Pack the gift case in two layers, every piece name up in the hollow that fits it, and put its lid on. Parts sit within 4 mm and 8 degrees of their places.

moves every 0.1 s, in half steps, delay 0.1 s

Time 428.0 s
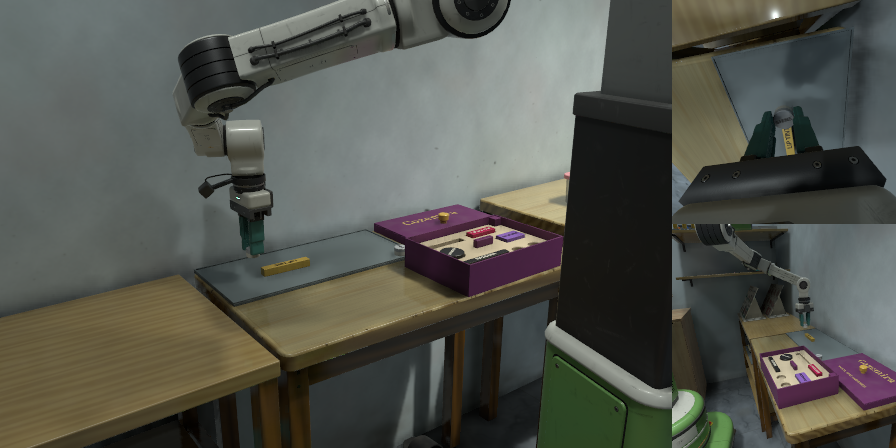C518 R457616563500600499446500584028e455519490

R613492505
R613492505
R613494505e503512535
R613494505
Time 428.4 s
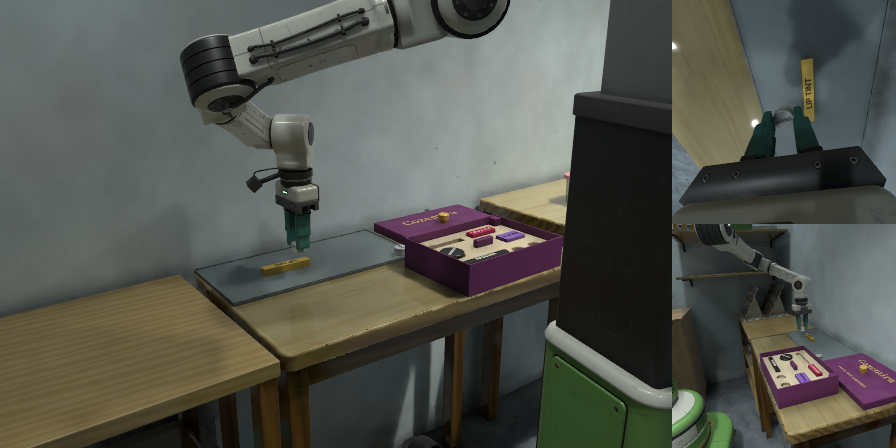C518 R481614564500600499446500584028e456520494

R613492505
R613492505
R610492506
R610492506
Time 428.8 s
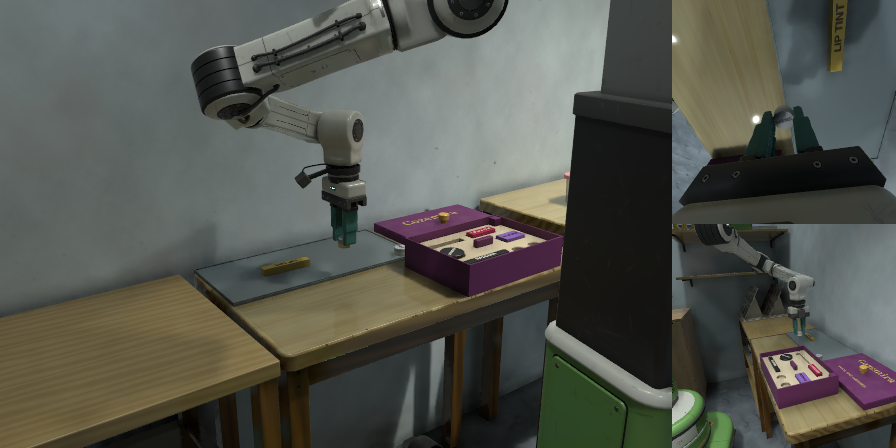C518 R508612565500600499446500584028e459527507

R613492505
R613492505
R611492504
R611492504
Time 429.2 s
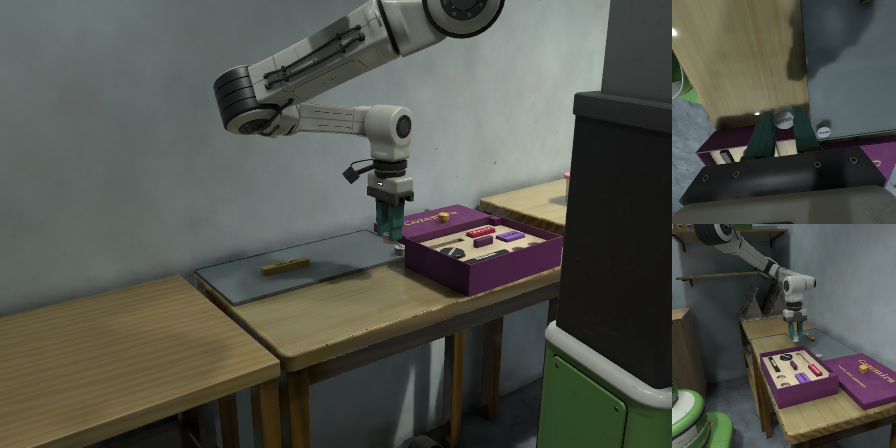C518 R528611566500600499446501584028e464534518

R613492505
R612492507
R613492505e574540580
R611492504
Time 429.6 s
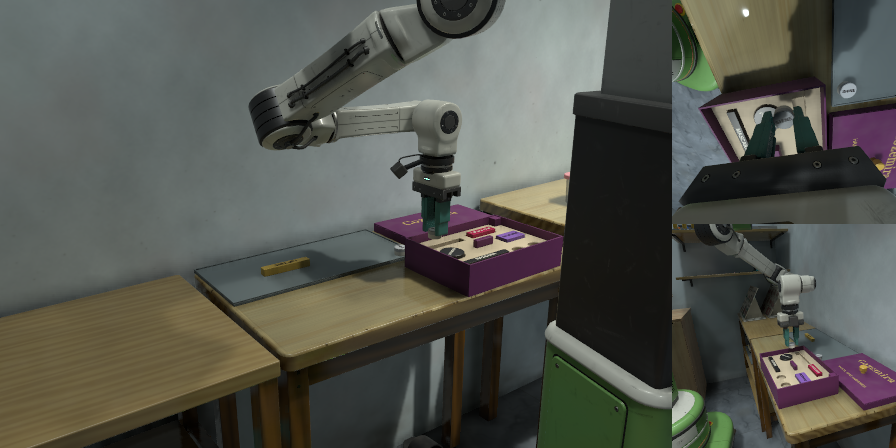C518 R552609567500600499446501584028e476544534

R611492504502500501500
R613492505
R611496504
R604500504
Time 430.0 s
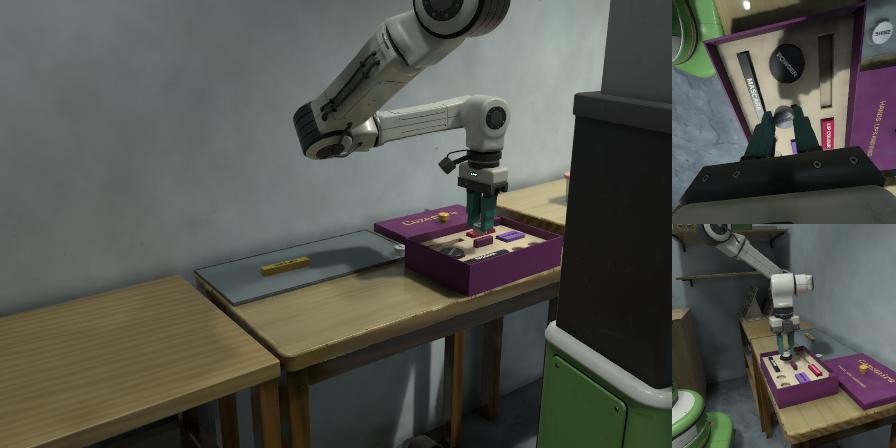C518 R576608568499600500446500584028e495552550

R582510503
R552520503
R525516502
hold
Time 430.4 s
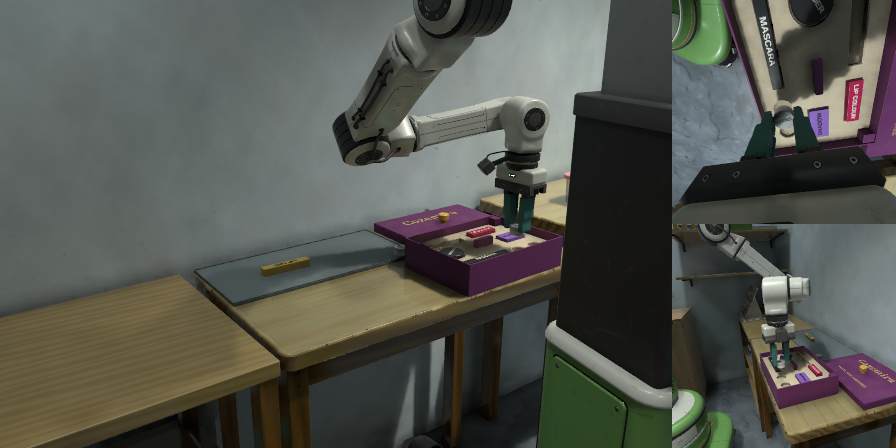C518 R594610568499600500445500584028e513557557

hold
hold
R500500500
R500502500
R500510500
